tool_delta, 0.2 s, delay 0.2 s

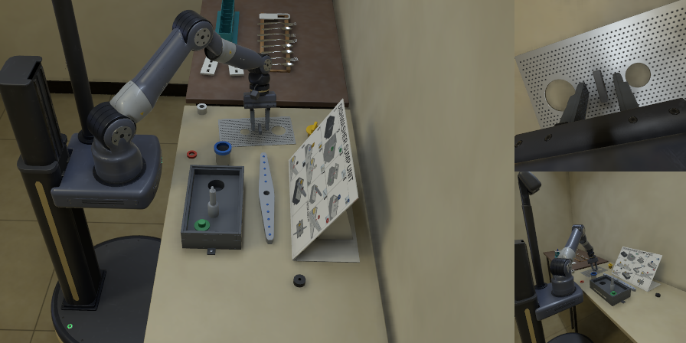R 38 1310 1611, 4 93 -36, -100 0 -9, 38. Base. Camera 1332, 1 69 73, 100 -2 0

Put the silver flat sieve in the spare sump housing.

R500500500500500500462 B500500500
